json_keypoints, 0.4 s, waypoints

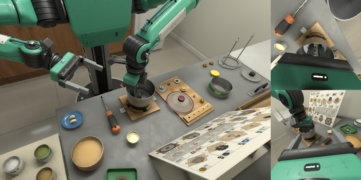R 507 -168 183, 63 73 -26, 76 -65 0, 110. L 539 -18 76, 0 0 -100, -64 77 0, 15. Base. Camera 906 -230 550, -58 35 -74, 46 89 6
{"right": {"points": [431.5, -255.7, 213.9, 458.0, -125.5, 182.8, 556.4, -210.5, 182.8]}, "left": {"points": [539.3, -18.3, 195.5, 528.0, -4.9, 75.6, 550.2, -31.6, 75.5]}, "base": [0.0, 0.0, 0.000]}

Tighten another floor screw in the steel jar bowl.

{"right": {"points": [430.9, -255.0, 213.6, 457.4, -124.7, 182.7, 555.8, -209.8, 182.1]}, "left": {"points": [537.7, -19.0, 184.2, 522.1, -11.8, 64.2, 553.2, -27.3, 64.3]}}
